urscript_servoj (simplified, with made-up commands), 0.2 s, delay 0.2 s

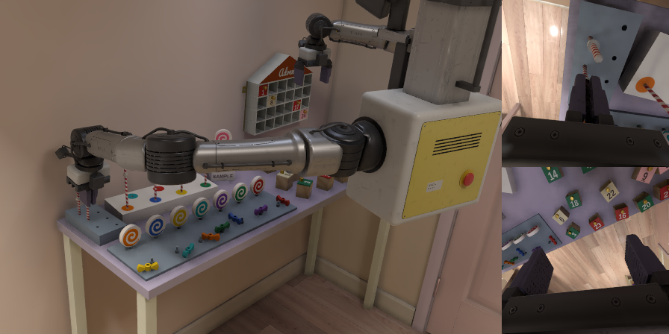R joints 113 20 -94 84 -69 96 -116, 544 -59 348, 0 0 -100, 0 -100 0, 94. L joints 98 82 -111 72 94 -69 7, 457 699 102, 15 5 -99, 30 -95 0, 5. Torso joints 340. Base. Camera -780 969 764, 78 -48 -41, -50 -86 7
right: servoj([1.9665, 0.3537, -1.6445, 1.4596, -1.2088, 1.6757, -2.0302])
right: rq_move(0)
left: servoj([1.7106, 1.4248, -1.9407, 1.2513, 1.6431, -1.2030, 0.1246])
left: rq_move(241)
set_torso([0.340])
set_base([0.000, 0.000, 0.0000])

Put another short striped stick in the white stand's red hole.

left: servoj([1.7648, 1.4402, -1.8878, 1.2678, 1.6103, -1.3053, 0.1304])
left: rq_move(240)
set_base([0.000, 0.000, 0.0003])
